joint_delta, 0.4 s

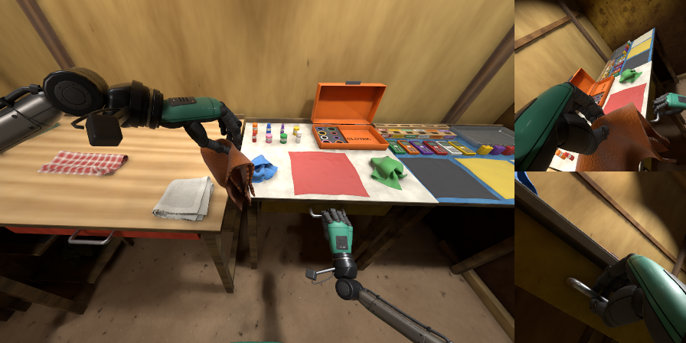R joints 10 43 -46 90 80 57 -41, 526 -246 720, 91 -3 -41, 41 0 91, 6, tips 16 38 123, 22 58 125, 4 59 124, -13 59 121, -27 59 109. L joints 80 63 -55 124 98 -47 -6, 465 58 1062, 19 -38 -90, -41 81 -43, 5, tips 15 -41 122, 19 -62 126, 3 -61 125, -13 -55 123, -28 -56 109. Torso joints 206. Base. Head 0 32. Camera 167 0 1261, 75 0 -66, 0 -100 0

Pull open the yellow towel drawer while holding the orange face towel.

R460520503539498523489494t503528486i498484493m500496498r501495499l500501500 L500503501505499501503495t505474487i501521492m501510496r500502499l500499500 B500500500 E500500
